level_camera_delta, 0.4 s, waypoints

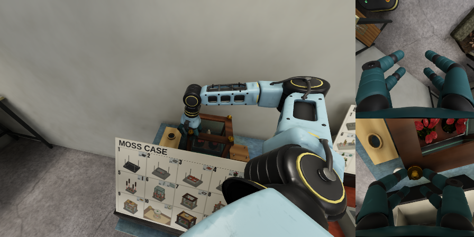R 57 497 404, 0 100 0, 87 0 -49, 24, tips 19 -19 131, 19 20 132, -19 18 131, -19 -18 131. L -551 402 -22, 0 100 0, -84 0 -55, 36, tips 19 26 131, 19 -26 131, -19 -26 131, -19 26 131. Base. Head -39 44. Camera 699, 0 70 72, 100 0 0

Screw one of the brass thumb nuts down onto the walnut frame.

R492501508500567500481t500509496i500484493m500485495r500515495 L500500500500500500499t500500500i500500500m500500500r500500500 B500500500
